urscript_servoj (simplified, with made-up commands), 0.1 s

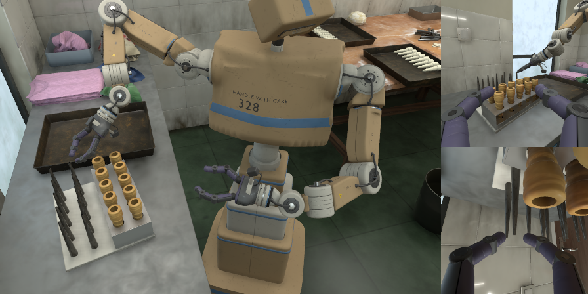R joints 14 120 -48 137 -12 -46 46, 357 -569 168, 71 -41 -58, 51 86 1, 25, tips 0 -21 146, 0 20 146. L joints 48 7 -44 78 -46 21 130, 412 -126 226, -4 -100 9, -100 4 4, 59, tips 0 38 146, 0 -37 147. Torso joints 494. Base. Camera 1025 71 863, -75 -19 -63, -24 97 0
right: servoj([0.2511, 2.1017, -0.8328, 2.3902, -0.2086, -0.7994, 0.8033])
right: rq_move(205)
right: set_thumb([0.000, -0.021, 0.146])
right: set_index([0.000, 0.020, 0.146])
left: servoj([0.8367, 0.1269, -0.7694, 1.3551, -0.8077, 0.3688, 2.2739])
left: rq_move(136)
left: set_thumb([0.000, 0.038, 0.146])
left: set_index([0.000, -0.037, 0.147])
set_torso([0.494])
set_base([0.000, 0.000, 0.0000])

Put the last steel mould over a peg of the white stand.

right: servoj([0.3368, 2.2478, -0.8931, 2.4187, -0.1949, -0.6788, 0.8352])
right: rq_move(137)
right: set_thumb([0.000, -0.039, 0.146])
right: set_index([0.000, 0.038, 0.146])
left: servoj([0.8389, 0.1261, -0.7691, 1.3539, -0.8087, 0.3716, 2.2736])
left: rq_move(135)
left: set_index([0.000, -0.038, 0.147])
set_base([0.000, 0.000, 0.0004])
